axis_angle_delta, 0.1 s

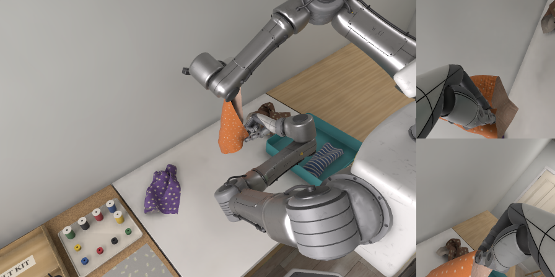R 631 -33 1181, 11 -33 -94, 30 -89 34, 0, tips 17 39 135, 18 53 135, 7 49 67, -11 46 60. L 575 -55 960, 39 55 -74, -92 21 -33, 0, tips 17 -42 136, 18 -55 136, 7 -49 68, -11 -46 60. Base. Camera -22 549 1783, 58 -41 -70, -62 -79 -5

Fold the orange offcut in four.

right position: -0.3 -0.1 -0.2; rotation: 0.07 0.04 1.00 7.1; thumb: 0.2 2.0 -0.7; index: 0.4 -1.9 -0.9; middle: 0.0 -0.1 0.1; ring: 0.0 -0.1 0.1
left position: -0.7 0.7 0.4; rotation: -0.25 0.42 -0.88 7.0; thumb: 0.3 -2.4 -0.9; index: 0.3 1.9 -0.8; middle: 0.0 0.1 0.0; ring: 0.0 0.1 0.1
base: 0.0 0.0 0.0
